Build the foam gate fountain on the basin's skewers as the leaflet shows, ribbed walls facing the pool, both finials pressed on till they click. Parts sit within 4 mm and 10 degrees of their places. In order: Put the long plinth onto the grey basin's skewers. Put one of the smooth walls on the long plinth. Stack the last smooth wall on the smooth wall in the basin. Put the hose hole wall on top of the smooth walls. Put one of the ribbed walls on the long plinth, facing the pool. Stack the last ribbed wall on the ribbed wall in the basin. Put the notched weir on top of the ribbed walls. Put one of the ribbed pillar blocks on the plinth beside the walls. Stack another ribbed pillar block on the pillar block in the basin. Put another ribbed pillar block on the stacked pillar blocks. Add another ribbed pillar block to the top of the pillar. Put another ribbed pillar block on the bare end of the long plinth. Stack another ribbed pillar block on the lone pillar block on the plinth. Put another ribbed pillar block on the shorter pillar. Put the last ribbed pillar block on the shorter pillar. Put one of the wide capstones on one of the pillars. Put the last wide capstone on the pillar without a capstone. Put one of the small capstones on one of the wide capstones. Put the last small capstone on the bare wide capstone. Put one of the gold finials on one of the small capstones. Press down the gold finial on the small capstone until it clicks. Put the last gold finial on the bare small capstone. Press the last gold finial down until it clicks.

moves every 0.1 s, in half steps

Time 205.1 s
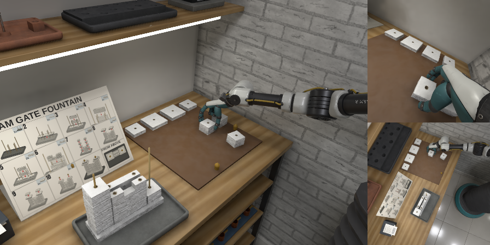C534 R538682520483597483429500570067t515506625i524588626m506588625r490540566l479539560e622616457

R502500495
hold
Rt500505500i500495500m500494500
Rt500511500i500489500m500488500
Rt500511500i500489500m500488500
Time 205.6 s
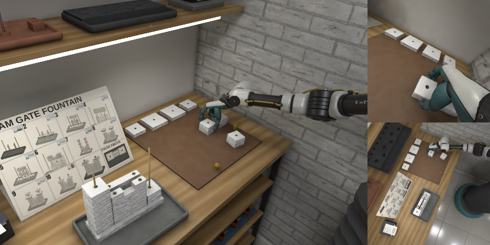C534 R538683519483597483429500570053t515512625i524580626m506580625r490540566l479539560e622616457

Rt500508500i500495500m500495500
Rt500502499m500499499
Rt500510498i499496499m500496498r500500498l500500498
Rt501518498i499492499m500491498r500500497l501500497
Rt501520497i499491498m500490498r500500497
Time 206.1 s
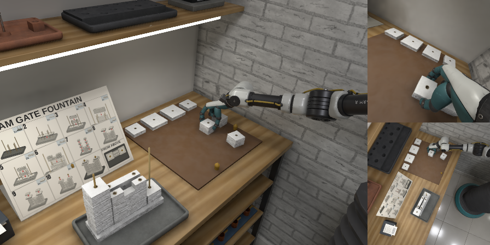C534 R538683519483597483429500570050t515514624i524579625m507578625r490540564l479539557e622616457

Rt502521497i499489499m499489498r500500497l501501497
Ri499488499m499488498r500500497
R503494497r500500497l500500498
R503484497r500500497l500500498
R503470497
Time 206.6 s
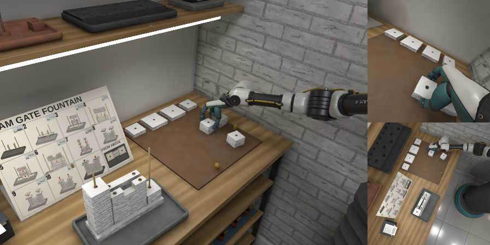C534 R538681520483597483429500570049t516514624i523577626m506577625r490540559l479540554e622616457

R503456497t501521496i500490498m500490497r500501497l500501498
R503446497
R503444497
R502448495r499501499l500501499
R502466495
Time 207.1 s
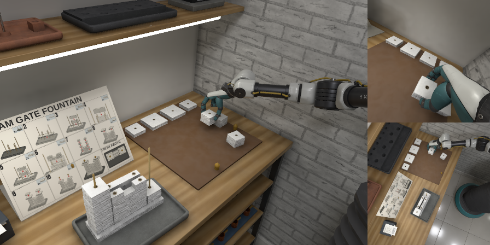C534 R538669520483597483429500571048t516514624i524577625m506577625r490541557l478541552e629609463

hold
Rt500521497r500502499l500501499
hold
R499492492
R484480470500498500500
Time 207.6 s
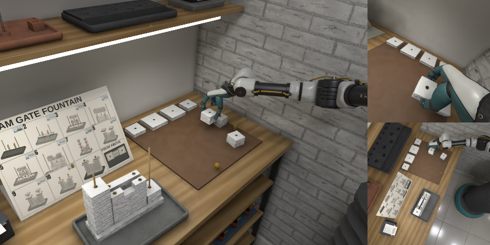C534 R538669519483597483429500571049t515513624i524577625m506577625r490543556l478542551e629608464

R467468444499498498500
R452456420499498496500
R444448406499500496500
R442444400499500496500t502522497
R443446398
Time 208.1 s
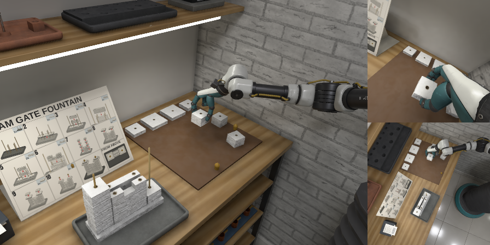C534 R525657497486597482429503570049t515513624i524577625m506577625r490543556l478542551e627611462

R443444398
R445444397
R447444398500502500500
R447446398
R446444396
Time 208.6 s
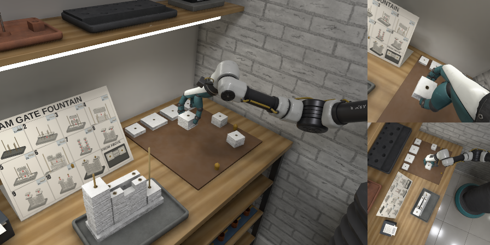C534 R511644471486597482429503571048t515514624i524577625m506577625r490543556l478542551e613622449

R448444396501502502500
R449444398
R451446397501502502500
R451446397
R451448397501502502500
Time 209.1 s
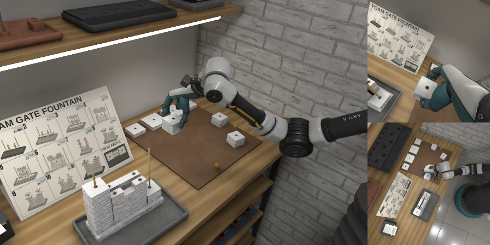C534 R498630445484597482431502572048t515514624i524577625m506577625r490543556l478542551e592627425

R450450395
R450456395501502502500
R452466399
R455478408
R465490428503500501500
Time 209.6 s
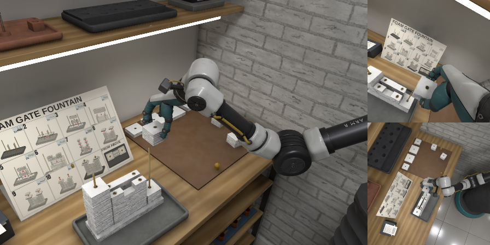C534 R486622419483597483431501573048t515514624i524577625m506577625r490543556l478542551e577621399

R476496449
R489498472
hold
Rt503522496
hold
